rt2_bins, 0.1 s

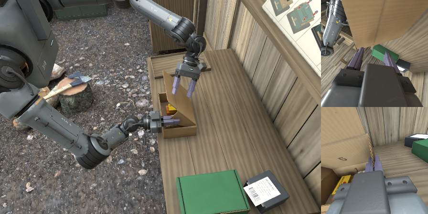R 551 -110 127, 100 -4 -1, -4 -100 -3, 6. L 580 -64 256, -33 -53 -78, 92 0 -39, 61. Base. Camera 445 -751 989, 4 65 -76, 99 -11 -5

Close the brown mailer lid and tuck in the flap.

0 128 128 128 128 128 128 194 125 127 125 128 128 126 90 128 128 128
